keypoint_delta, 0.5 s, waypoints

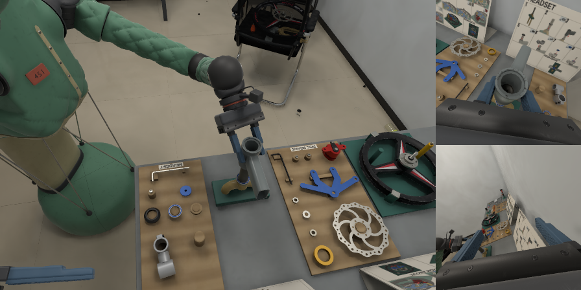R -121 324 -2, 97 23 11, 8 16 -98, 110. L 112 562 385, 35 62 -70, -90 0 -45, 47. Base. Camera 772, 4 81 59, 100 -5 0

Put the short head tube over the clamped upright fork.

R500500500 L500560500509500504491500495 B500500500
